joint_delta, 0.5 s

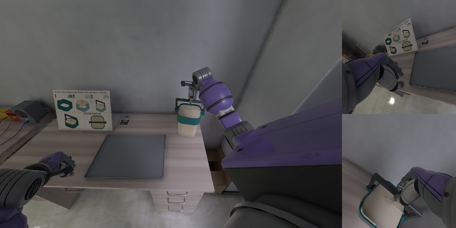R joints 42 41 5 86 20 -84 27, 518 -507 278, 4 0 -100, 78 -62 3, 9, tips 16 32 124, 20 58 125, 4 56 125, -13 53 122. L joints 36 31 -31 116 14 -80 40, 491 144 222, 13 -3 -99, -99 1 -13, 13, tips 15 -33 124, 24 -61 125, 6 -61 125, -10 -40 66. Torso joints 517. Base. Head -36 40. Camera 98 -50 673, 62 -45 -64, -59 -81 0

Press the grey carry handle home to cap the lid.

R493493498484496521500491t501538481i499476489m501490494r500494498 L504497498497499498499501t500500500i500499500r500500500 B500500500
